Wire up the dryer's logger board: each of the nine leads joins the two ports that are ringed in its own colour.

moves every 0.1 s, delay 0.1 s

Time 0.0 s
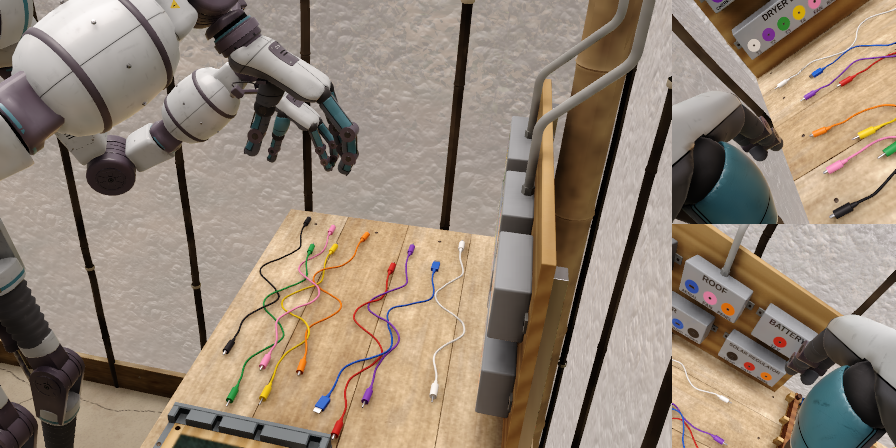C531 R490601472500600500596500472119t521486652i530630654m506630655e382582407 L483673614500600500404500528119t521513652i530370654m506370654e367683626

hold
Li499500500m500502500
Li497500500m500524498
Li494500500m500554482
Li493500499m502566454
Lm503548449
Lm502521463
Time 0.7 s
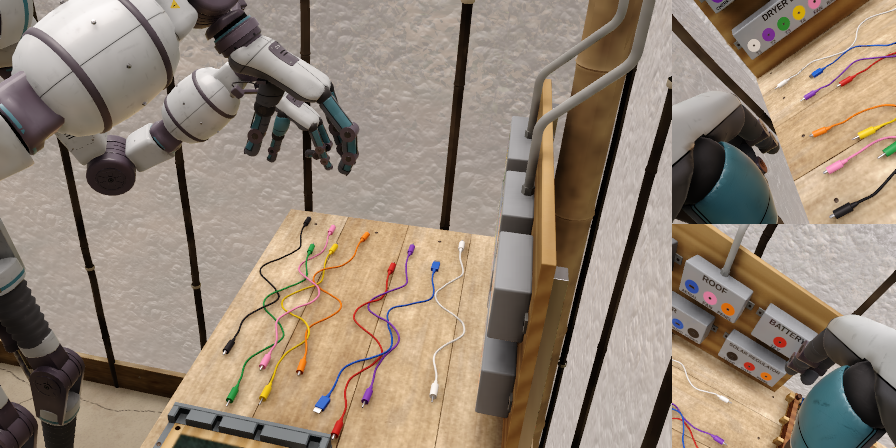C531 R490601472500600500596500472119t521486652i530630654m506630655e382582407 L483673614500600500404500528086t521514652i522374654m507440613e367683626

hold
Lm500502492
Lm500500494
Ri499500500m500498500
Ri497500500m500476498
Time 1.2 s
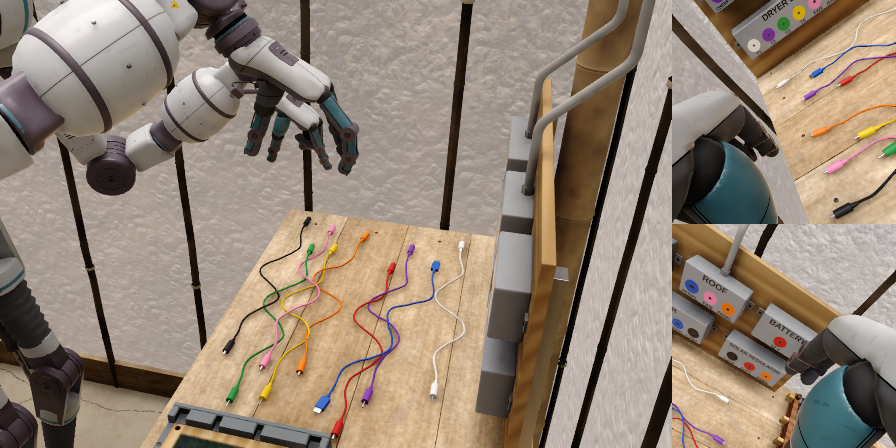C531 R490601472500600500596500472119t521486652i530630654m506630654e382582407 L483673614500600500404500528083t521514652i522375654m508446593e367683626

Ri494500500m501446482
Ri493500499m502434454
Rm502452449
Rm502479463
hold
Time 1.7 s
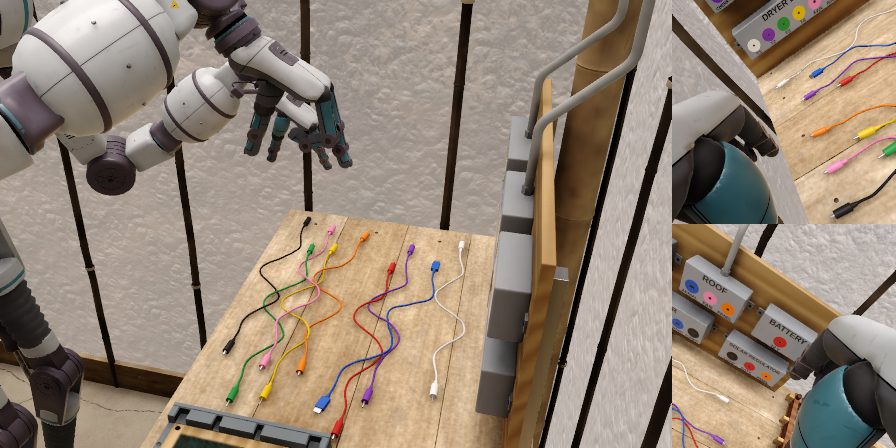C531 R490601472500600500596500472084t521486652i522626654m508556602e382582407 L483673614500600500404500528083t521514652i522375654m508445593e367683626

Rm501498492
Ri499499500m500500494 Li499501500
R496504500500499498500t500503501i499496500 L499498495501500500500t500497501i499504500
R490511501500498496500t500507501i500493500 L498495488503501499500t500493501i500507500
R480524501499497492500t500510501i500493499 L495489474506503499500t500490501i500507499
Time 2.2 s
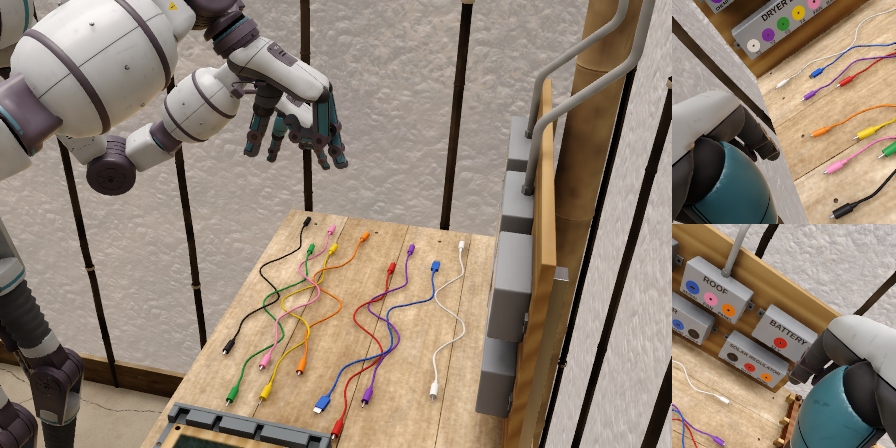C531 R488602473502600500596498474077t522489653i521619656m508555593e380584405 L482672612501600501404500528077t522511653i521381656m508445593e367683625

R469535502499496488500t500511501i500493499 L493484461508504498500t500489501i500507499
R462543503499495485500t500510500i500493499 L492482451508504497500t500490500i500507499
R459545503500494484500t500510500i500492500e451533471 L491485448507504497500t500490500i500508500
R460545504500494485500t500511500i500490496e450531474 L492489448504503496500t500489500i500510496
R460545505499494485500t500509498i501489490e450531478 L494493449500502495500t500491498i501510490
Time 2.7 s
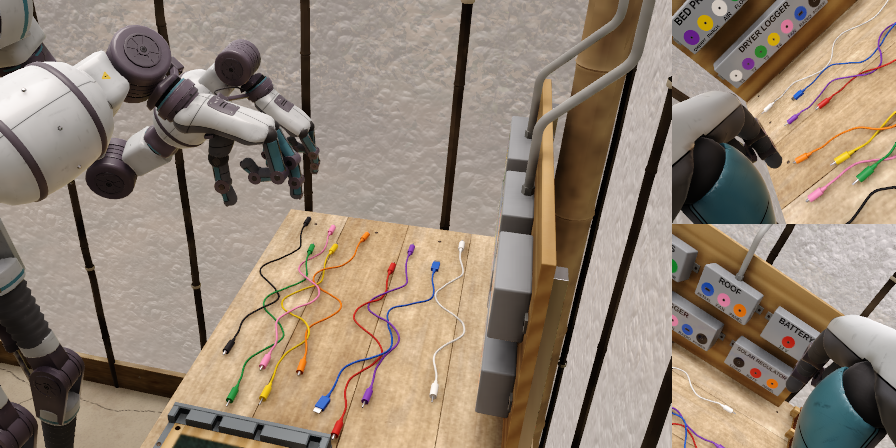C531 R472622474527596499595474482053t522506653i522605654m508555593e359599392 L479664590506599513406502534053t522494653i522395654m508445593e370683619

R461547507499494485500t500510493i502490485e451532482 L494499449496502493500t500490493i502510486
R460547506498494485500t502510487i503491485 L495503449493502492500t502490487i503509485e484509485
R460546506498495486500t502510482i502492490 L495507451490501491500t502489482i502509490e479509493
R460545506498496486500t502507487i502491496 L496510456488500491500i502509495e476506505
R461548507499496486500t500508492i501490499 L496513464488500493500t500493493i501510499e477506508
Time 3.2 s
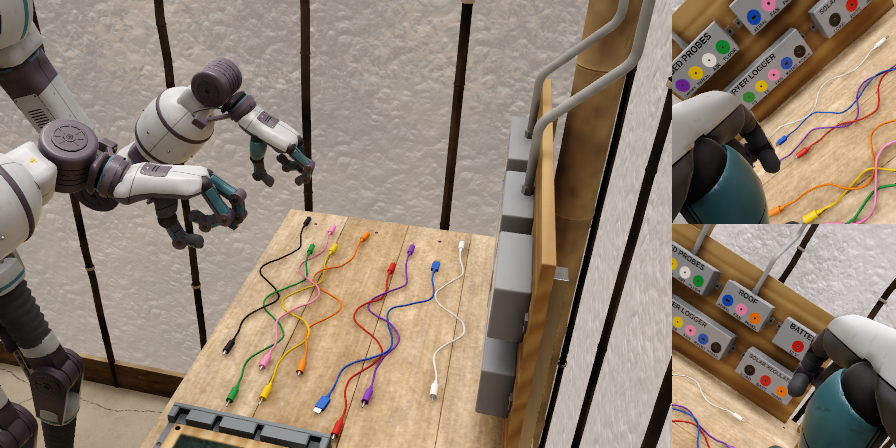C531 R453644477550587499586450492029t524523636i525589635m508555593e335614385 L476666565519598501408518534028t524477635i525412635m508445593e362687613

R462546507498496486500t500509498i501495500 L499508475490500494500t500492498i500505500e482504504
R462547507498496487500t500509499i500495500 L500506487494500497500t500490499i500505500
R464545506498496487500t500507500 L500503495
R470538505498497489500t500502500i500498500 L500501499t500498500
R479527504498498492500t500501500 Lt500499500i500501500
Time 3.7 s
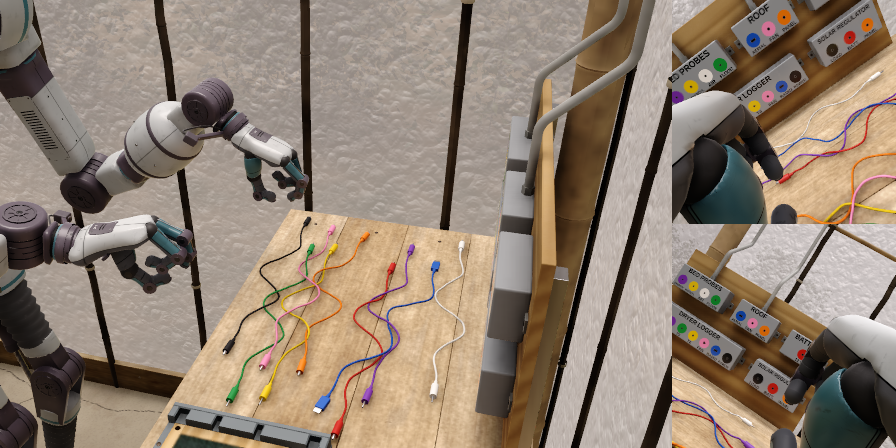C531 R435665481568573501573432499014t524534633i526581635m508555593e314628386 L476668558524597492409525532013t524466633i526419635m508446593e357689613

R489515502499499496500t500502500 Lt500499500
Rt500501499i500497499 Lt500500499i500502499
Rt501506497i501492497m500500497 Lt501494498i501507498m500500497
Rt500500499i500499500m500499500 Lt501500500i500501500m501500500
Rt500500501i500503501m500500501 Lt501495499i501503499m500500499
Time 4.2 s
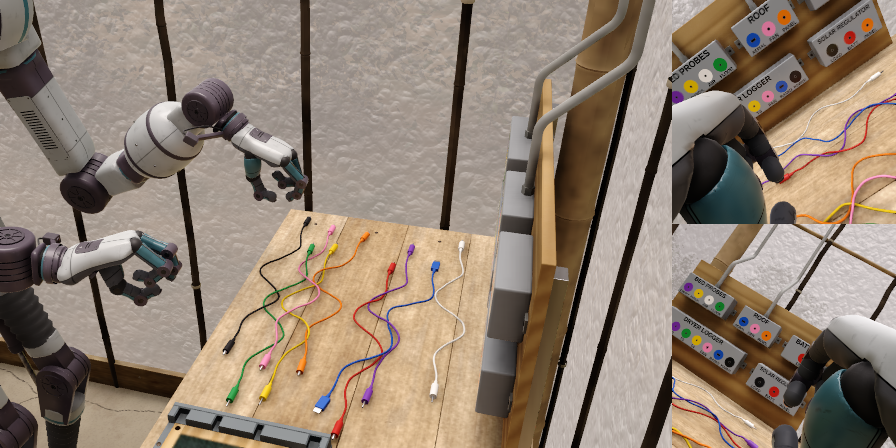C531 R432668482571571501571429501008t524537632i527576634m508554591e311630387 L476668558524597492409526532008t524463632i527424634m508446591e357689613

Ri499505502 Lt500501501i500496501m500500502 B501500501
Li499497501 B508497506
B520492515
B535487526
B548482535
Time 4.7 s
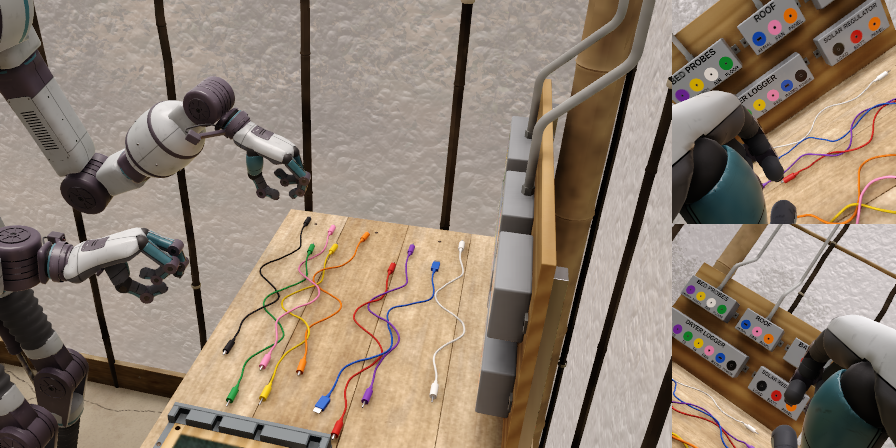C531 R439668483571570503570429503012t524536633i526581635m508555593e322630382 L480668560525596492408526529010t524464633i526420635m508446593e360689611

R506504497 B557479542
B561478545
B562479546
B558480544
B551482539
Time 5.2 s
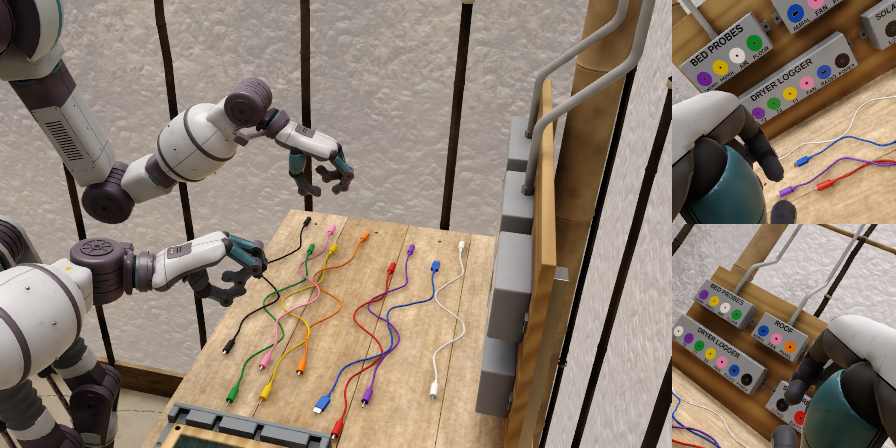C531 R475669485569571514569429514012t524536633i526581635m508555593e373630369 L504668567525597496404526515011t524464633i526420635m508446593e376689600

B541485531
B529489521
B514494510
hold
hold
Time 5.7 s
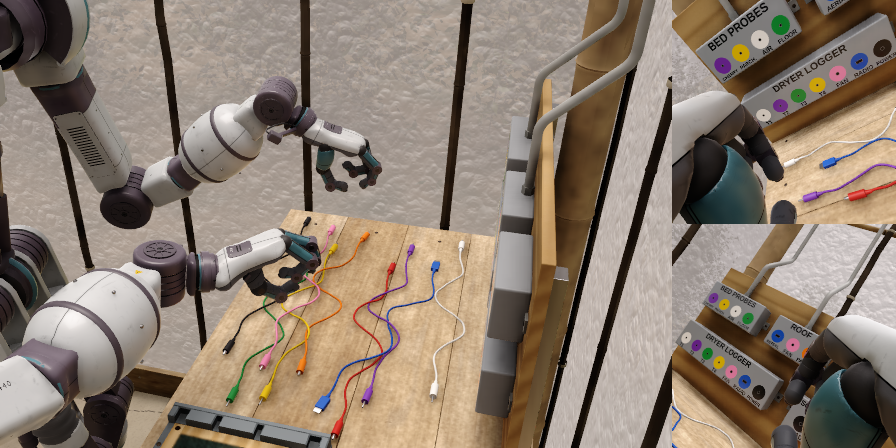C531 R490669487568571518569430518012t524536633i526581635m508555593e395630365 L513669572525597498404525508011t524464633i526420635m508446593e383689596

hold
hold
hold
hold
hold
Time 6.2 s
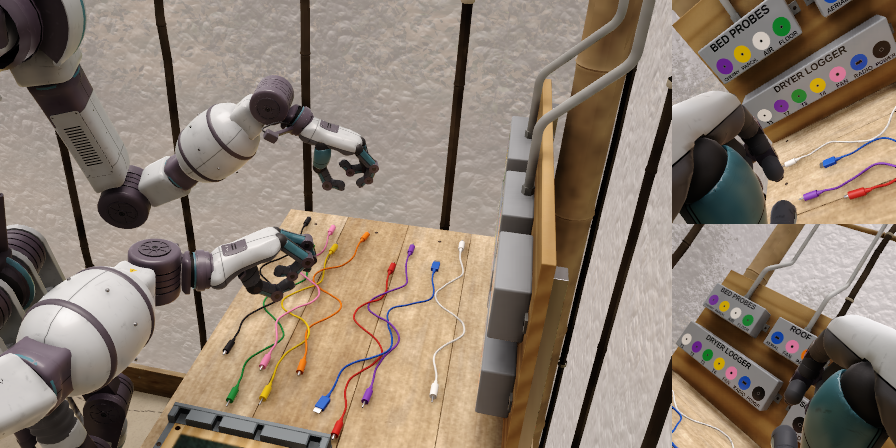C531 R489669487568571518568429518012t524536633i526581635m508555593e395630365 L513669572525597498404525508011t524464633i526420635m508446593e383689596

hold
hold
hold
R499504500499501503500 L492503502500503500500
R496507501498501507500 L482506505500507500500
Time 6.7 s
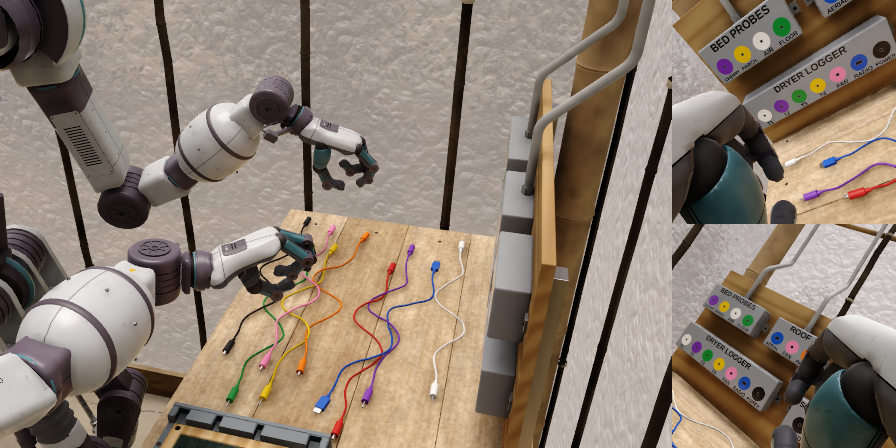C531 R489669487568572518569430518012t524536633i526581635m508555593e395630365 L511669572526597498404526510011t524464633i526420635m508446593e382689597

R491512503497502513500 L465511511500512500500
R487515503496503517500 L453514515499515500500
R486519503496503519500 L446517517499518500500
R487519503495503520500e518497506 L446517517499519501500e439486543
R488520502495503520500e520497508 L446518516499519501500e440481541
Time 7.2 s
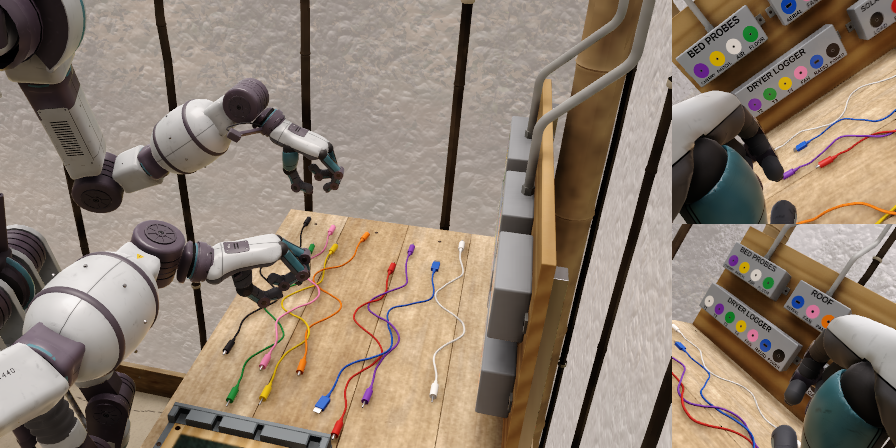C531 R482678488546588511586453518012t524536633i526581635m508555593e400629367 L489675579525597492410526534011t524464633i526420635m508446593e357685615

R489518502495503519500 L446518516499519501500e440477539
R491515501496502515500 L447518516500519501500e443473538
R494508502498502510500 L450515515499518501500e449472533
R497503501499501505500 L462512512499514501500
L475509508499509501500
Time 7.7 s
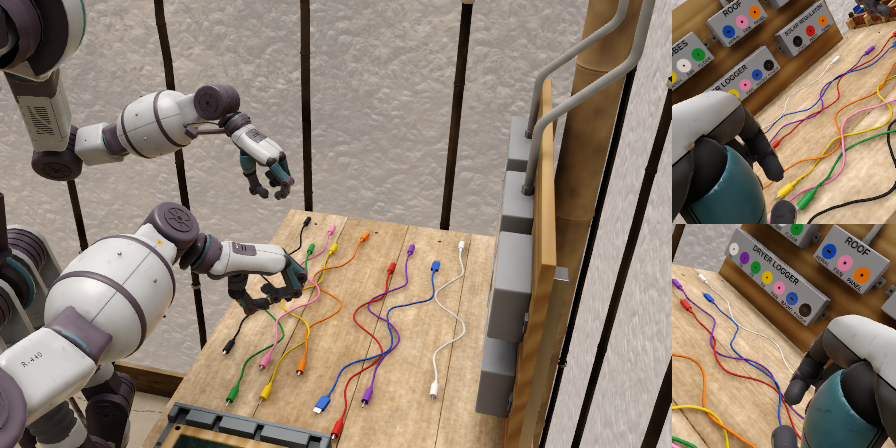C531 R477684489526597505595474517012t524536633i526581635m508555593e407629370 L465683585521597484424526559011t524464633i526420635m508446593e331673632

L489505504
L496502501
hold
hold
hold
L509501500501499500500
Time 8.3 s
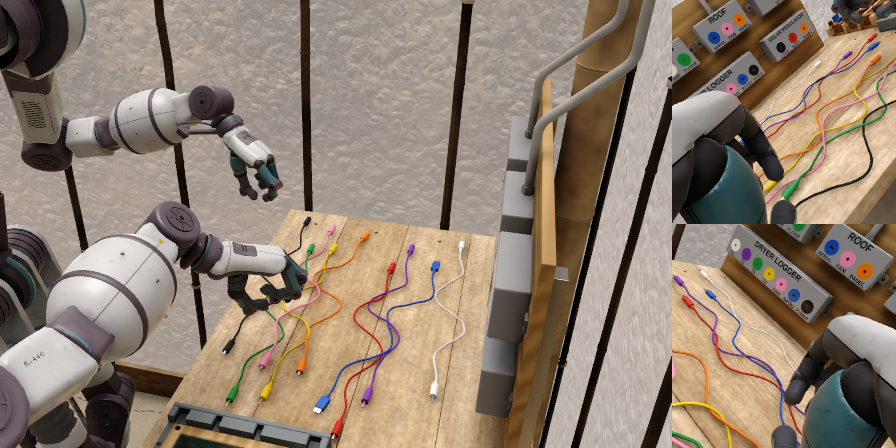C531 R477684489525597505595474517012t524536633i526581635m508555593e407629370 L462684586520597483426526562011t524464633i526420635m508446593e328671633

L519503499501498501500
L535505498502496501500
L547506498503494502500e548516492
L554506497504493502500e555517488
L555507497504492502500e556515486
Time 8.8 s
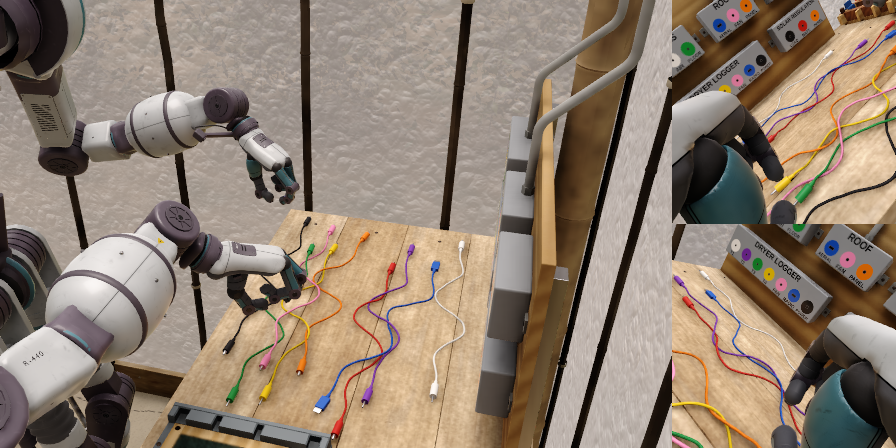C531 R477684489525597505595474517012t524536633i526581635m508555593e407629370 L477687586518598487421522558011t524464633i526420635m508446593e347677631

L555506498504492501500e554511486
L554507498503492502500e553509484
L555506497503492501500e553507482
L555507497504492501500e552504481
L555508497504492501500e551502480
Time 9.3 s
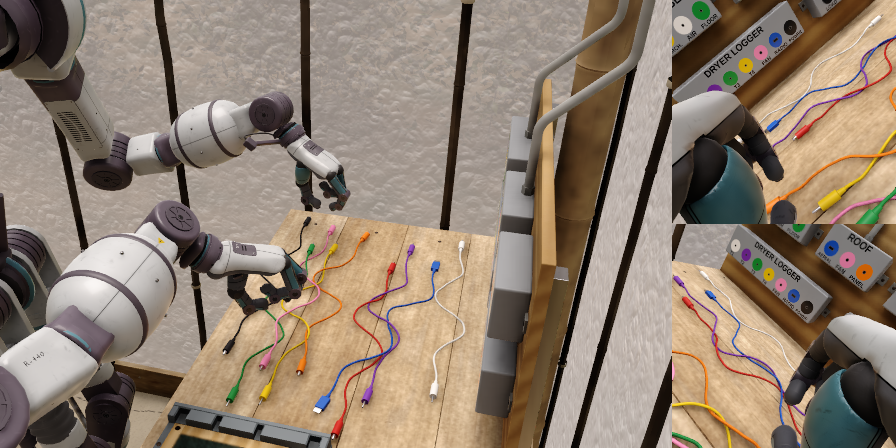C531 R477684489525597505595474517012t524536633i526581635m508555593e407629370 L504690585516599495414516548011t524464633i526420635m508446593e374681623

L555506497504492501500e551499479
L554508498504492502500e550498478
L554508498504493501500e549496478
L553509498504493501500e546493478
L551510497504493501500
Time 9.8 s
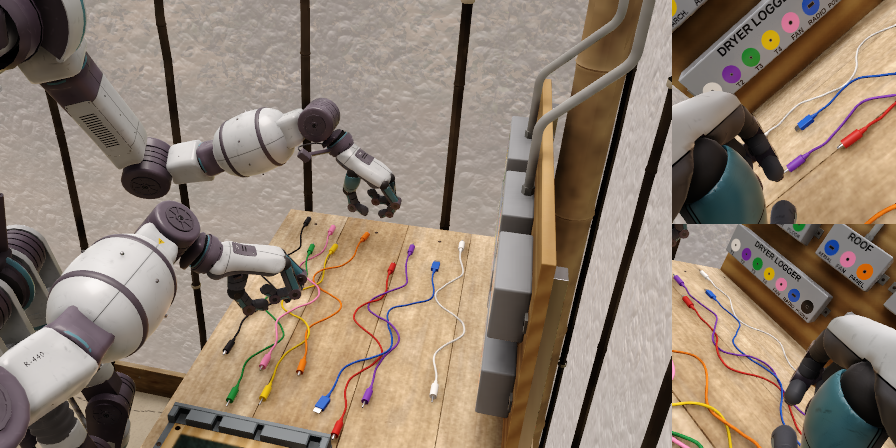C531 R477685489525597505595474517012t524536633i526581635m508555593e407629370 L531694584512599503408510537011t524464633i526420635m508446593e399679613

L545513498503493501500
L537518498503495501500
L522518499502497500500
L509514500
L500509501
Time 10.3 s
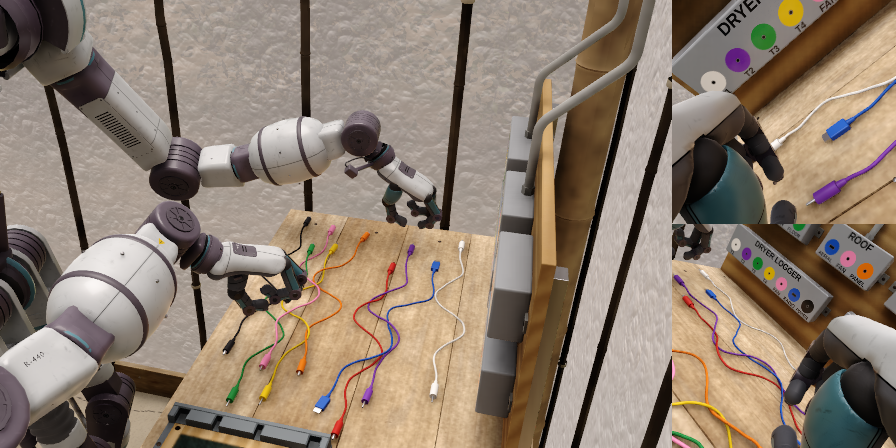C531 R477685489525597505595474517012t524536633i526581635m508555593e407629370 L549701583508599508405506529011t524464633i526420635m508446593e412675606

hold
hold
hold
hold
hold
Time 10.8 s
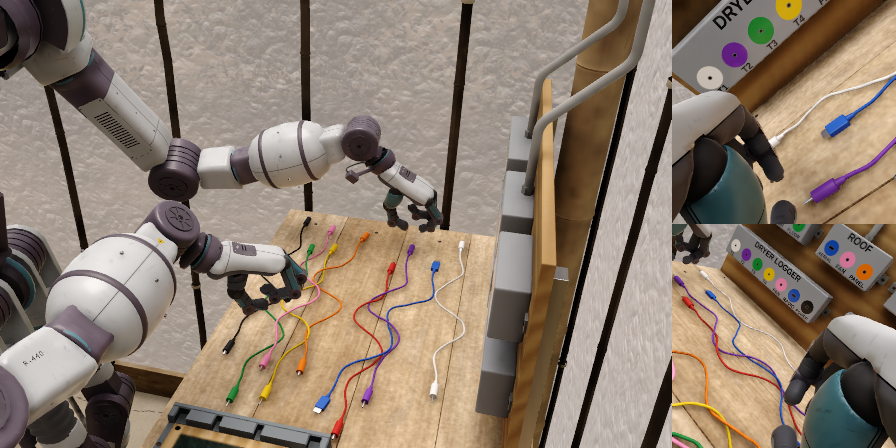C531 R477684489525597505595474517012t524536633i526581635m508555593e407629370 L549702583509599508405507529011t524464633i526420635m508446593e411676605

L499505495
L498511489
L496517483
L497518483500500499500
L497518487
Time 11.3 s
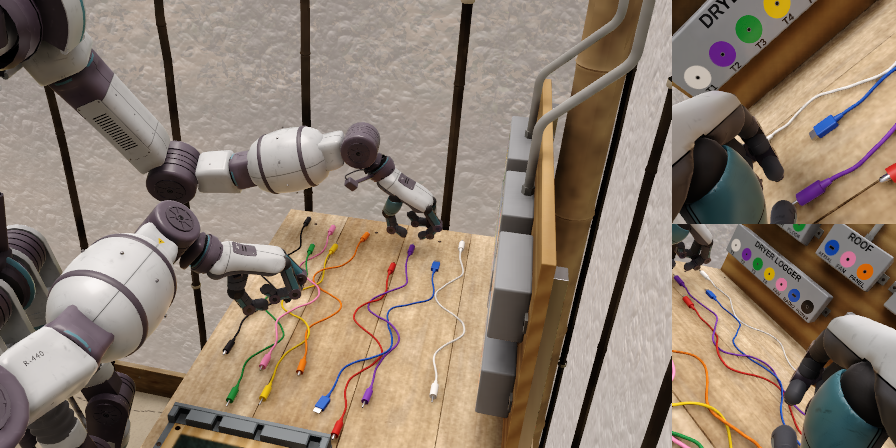C531 R477684489525597505595474517012t524536633i526581635m508555593e407629370 L548707578509599508405507529011t524464633i526420635m508446593e409678602

L498517493
L499513497
L500509499
L500505500
hold
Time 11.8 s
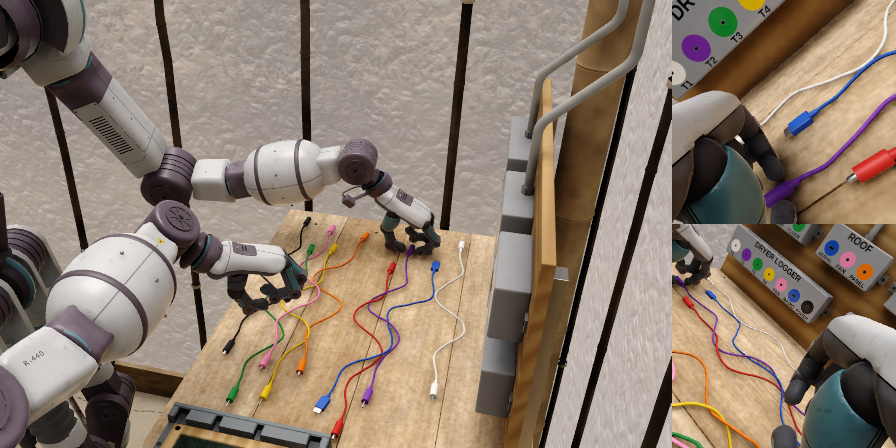C531 R477684489525597505595474517012t524536633i526581635m508555593e407629370 L548712575510599508405508529011t524464633i526420635m508446593e408679601

hold
Lt500501501
hold
L500504500t500497501i500503500
Lt500496501i501505500
hold
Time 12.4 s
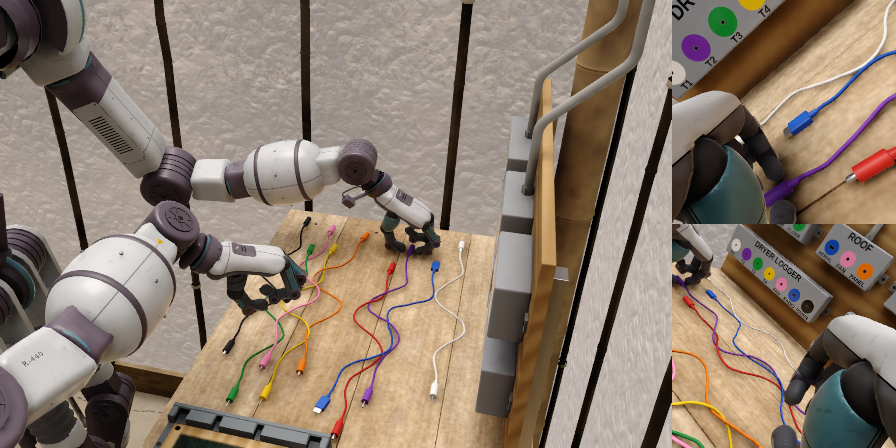C531 R477685489525597505595474517012t524536633i526581635m508555593e407629370 L548713575510599508405507529008t524462633i526422635m508446593e408679601

Li500504501
Li500504501
Lt500498501i500504501
L500504501t500497500i500505500
Lt500496500i500505500
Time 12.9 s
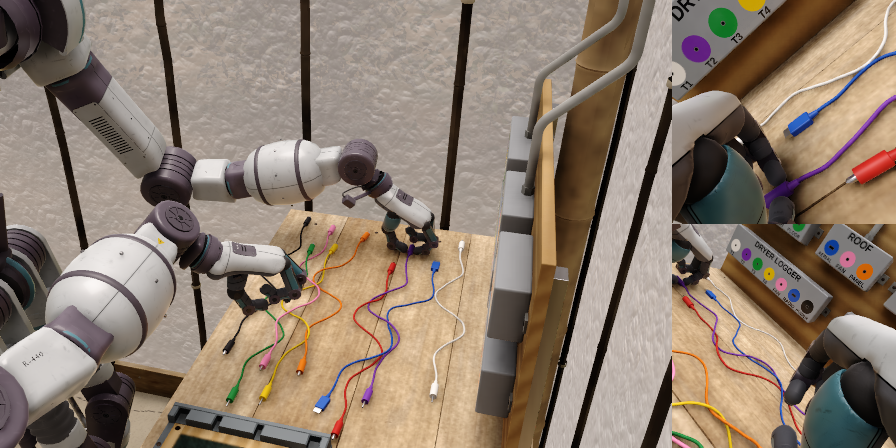C531 R477684489525597505595474517012t524536633i526581635m508555593e407629370 L548712575510599508405508529002t524459633i527427635m508446593e408679601

Lt500496500i500505500
Lt500499499i500501499
Lt501495497i501505497m500500497
Lt502490495i502509495m500501496
Lt502490495i502510495
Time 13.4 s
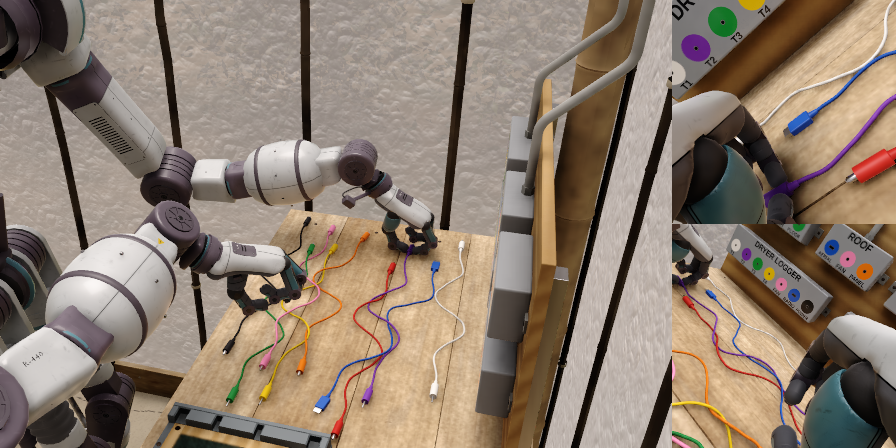C531 R477684489525597505595474517012t524536633i526581635m508555593e407629370 L548713575510599508405508529000t524457632i527430634m508446590e408679601

Lt502490496i502511496m500500496
Lm500500496
Lm500500496
L499503500i502510495m500500496
hold
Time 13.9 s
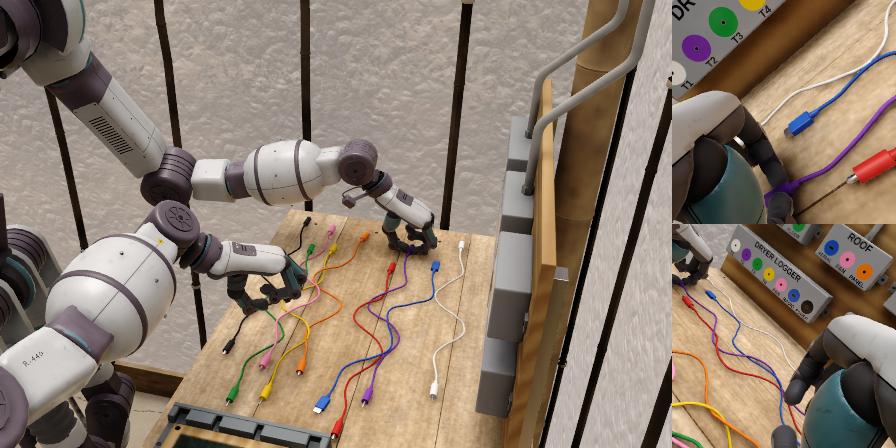C531 R477684489525597505595474517012t524536633i526581635m508555593e407629370 L548713575511599508405508529000t524456632i528430635m509446584e408679601

Lm500500496
hold
Lm500499497
L499502500
L499499500
L499494500t502490496m500499499
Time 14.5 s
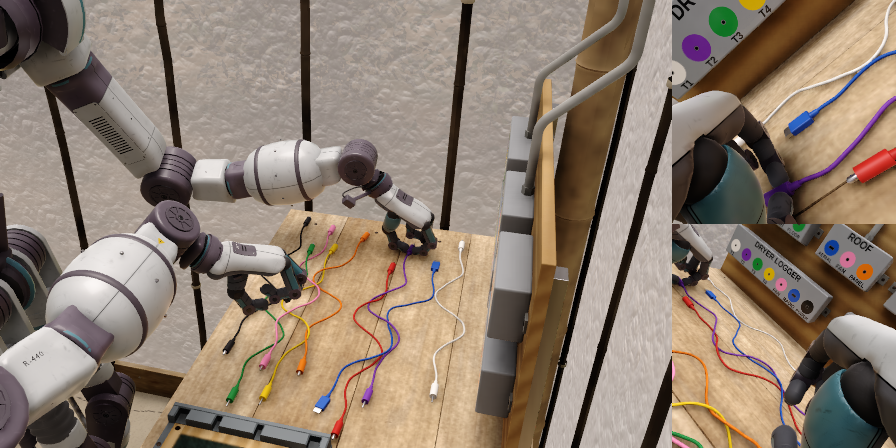C531 R477684489525597505595474517012t524536633i526581635m508555593e407629370 L548713575510599508405508529000t524456632i529430635m509445580e408679601

L500487500
L501480500
L500479500
L499481500
L500486500
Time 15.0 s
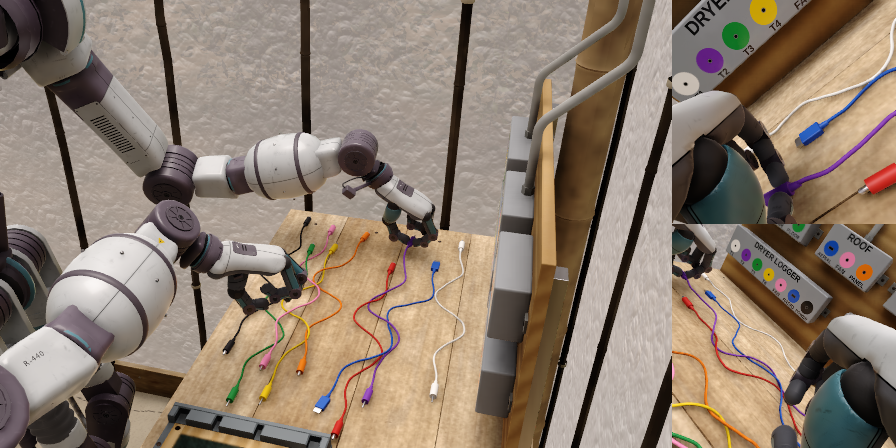C531 R477684489525597505595474517012t524536633i526581635m508555593e407629370 L548705575510599508405508529000t524456632i529430635m508444579e409678602

hold
L500499500
hold
hold
L500492501
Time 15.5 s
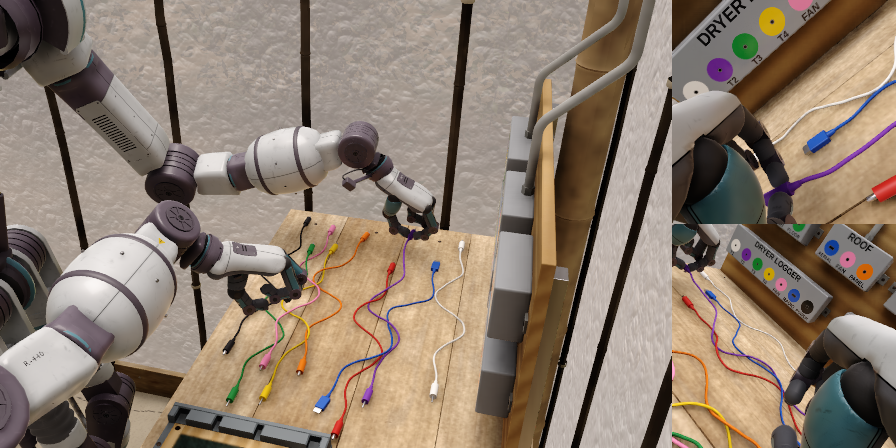C531 R477684489525597505595474517012t524536633i526581635m508555593e407629370 L548702575510599508405507529000t524456632i529430635m508444579e410677602

L497484502
L484478506
L468481510500501501500
L456487515500502501500e467509518
L454494516
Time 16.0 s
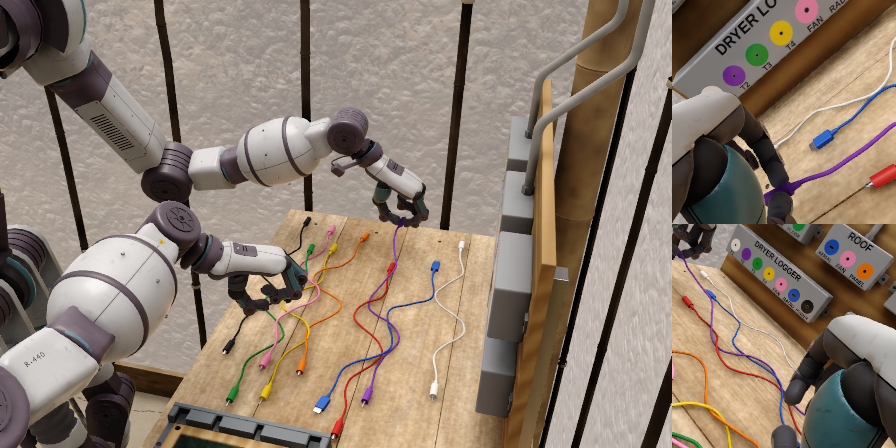C531 R477684489525597505595474517012t524536633i526581635m508555593e407629370 L537693579510599508405507530000t524456632i529430635m508444579e403679608

L465511515500502501500
L482524512
L500534507
L511536502
L512531499
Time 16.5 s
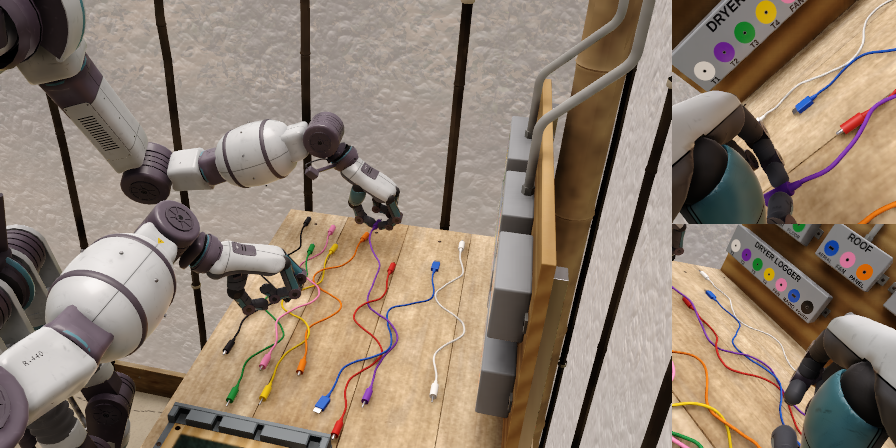C531 R477684489525597505595474517012t524536633i526581635m508555593e407629370 L530705584510599508405507532000t524456632i529430635m508444579e393681611

L507524500
L502516501
L500510500
L499505500
L499505500
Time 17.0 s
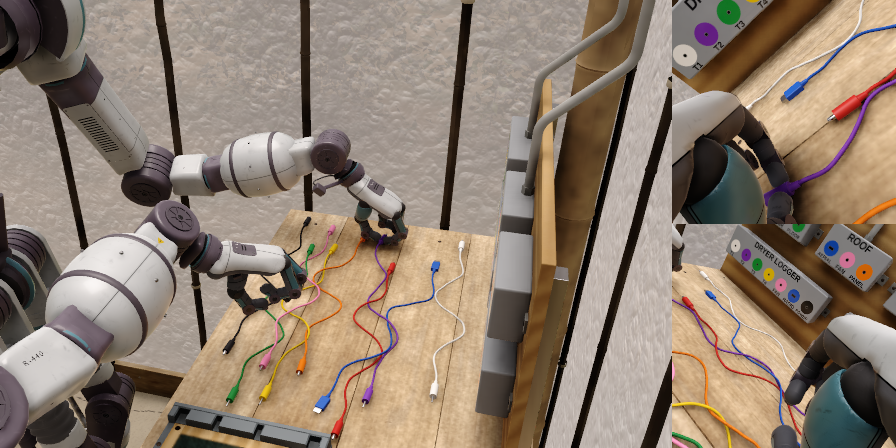C531 R477684489525597505595474517012t524536633i526581635m508555593e407629370 L532711584509599508405506532000t524456632i529430635m508444579e394681609

hold
Lt503491496i501511493
hold
Lt503492497i501509495
Lt501497499i501504498
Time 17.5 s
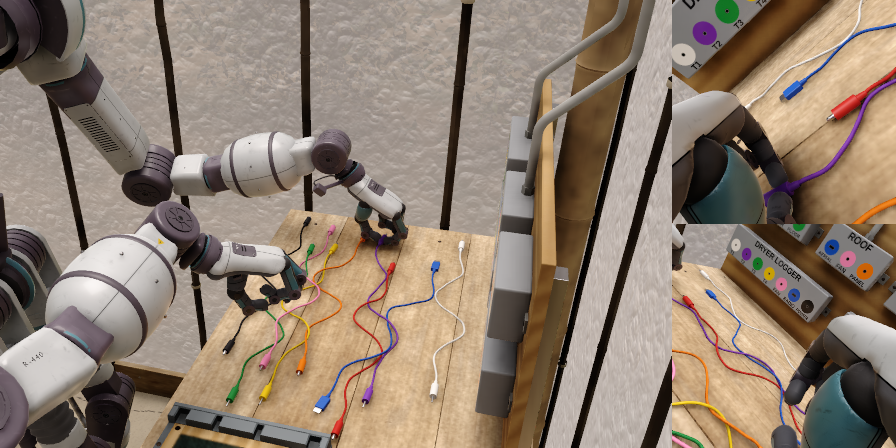C531 R477685489525597505595474517012t524536633i526581635m508555593e407629370 L532711584509599508405506532000t524456632i528430635m508444579e394681609

Lt499500500i501500500
Lt500501500
Lt500501500i500499500
Lt501502500
Lt501503500i500498499
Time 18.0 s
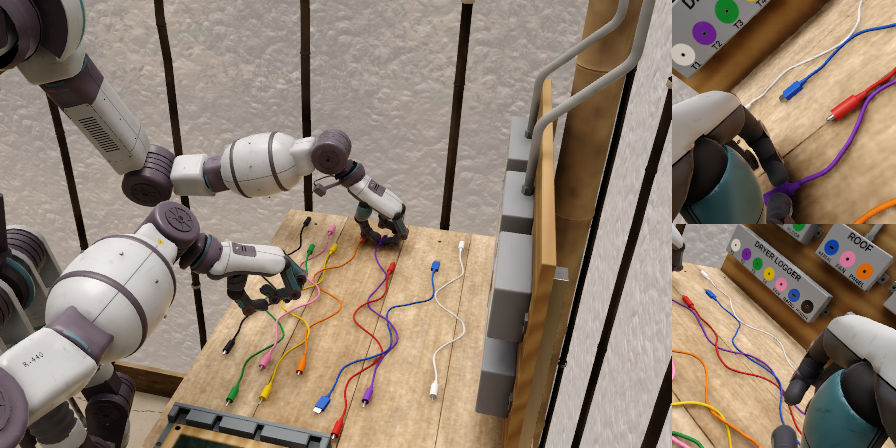C531 R477684489525597505595474517012t524536633i526581635m508555593e407629370 L532711584509599508405506532000t523457632i528428636m508444579e394681609

Lt500508501i499493499m500501503
Lt501511501i498490499m500501507
Lt501512503i498493500m500500507
Lt502510503i499498501m500500508
Lm500500507
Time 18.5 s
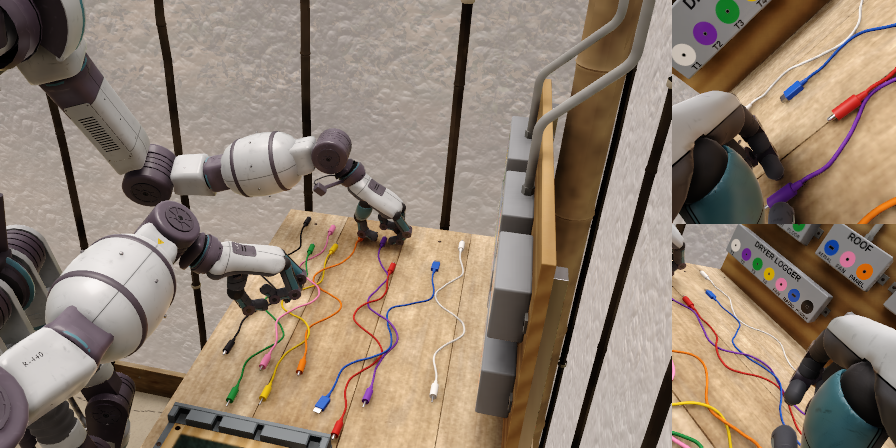C531 R477684489525597505595474517012t524536633i526581635m508555593e407629370 L532711584508599509405505532015t523468633i526419635m508445587e395681610

hold
Lt503501500m500500503
Lt503500500
L499502500t504499500
L500498501t504498500
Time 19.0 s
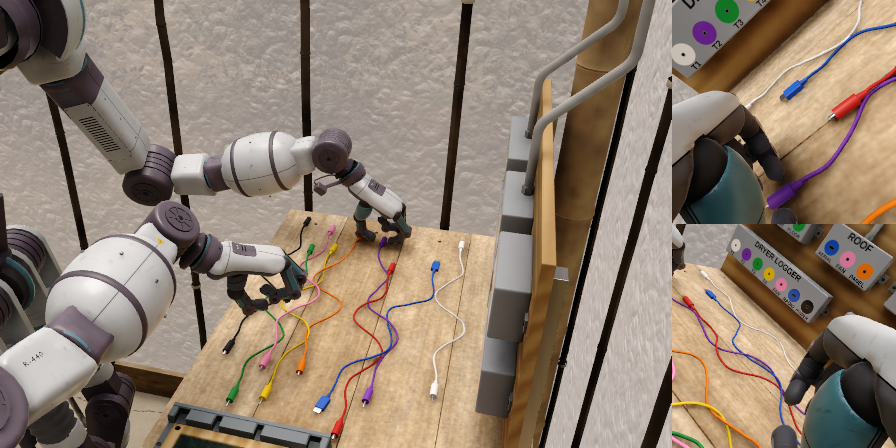C531 R477684489525597505595474517012t524536633i526581635m508555593e407629370 L532711584508599508405505532016t524469633i526419636m508445592e395681610

L502488506t503498500
L504477512t501497500
L505474515t499497500
L504481513t498497500
L502491508
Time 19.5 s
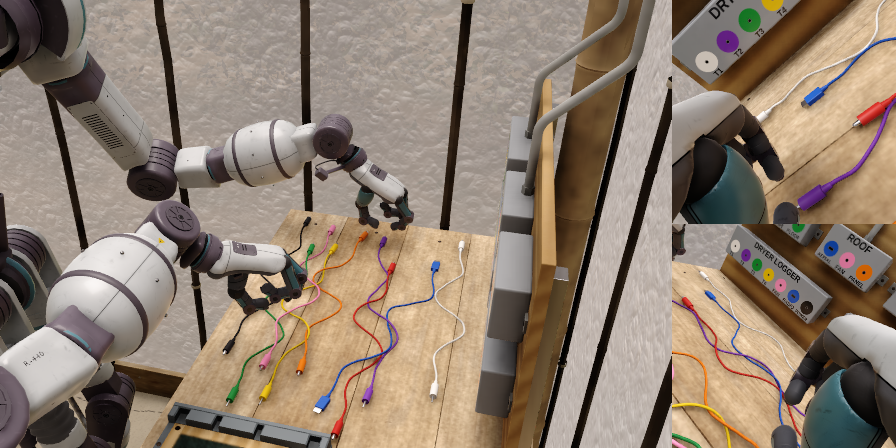C531 R477684489525597505595474517012t524536633i526581635m508555593e407629370 L534702589510599508405507532013t525466634i526419636m508445592e397679614

hold
hold
hold
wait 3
L500502500
hold
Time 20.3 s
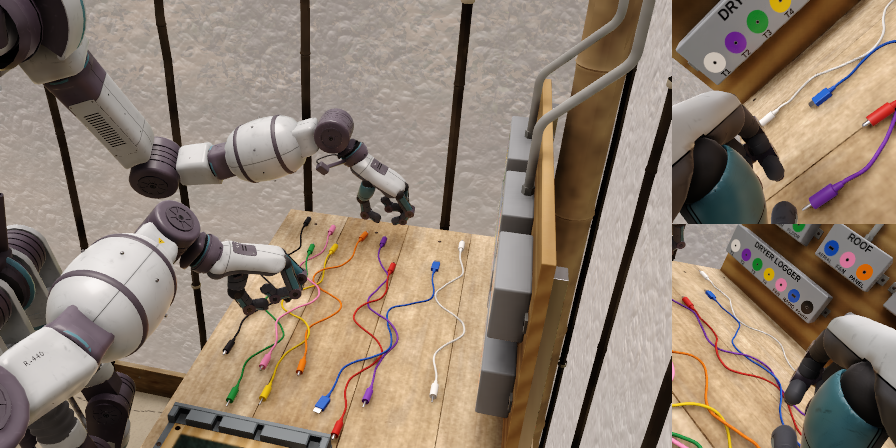C531 R477684489525597505595474517012t524536633i526581635m508555593e407629370 L534701590510599508405507532012t525465634i526419636m508445592e397679614

hold
hold
L500499493
L501497483
L502494469e507505481
L503492460e509506475
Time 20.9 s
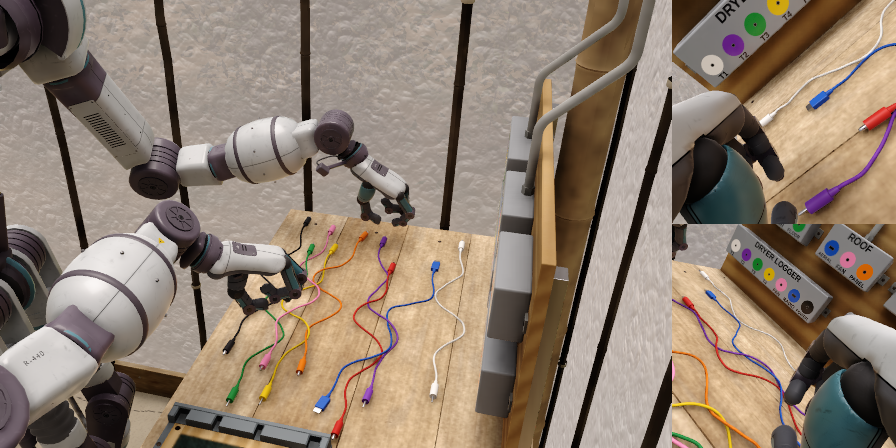C531 R477684489525597505595474517012t524536633i526581635m508555593e407629370 L534701586510599508405507532012t525465634i526419636m508445592e398680611

L504490454
L504491454500499500500
L503499459
L502508467
L501512481
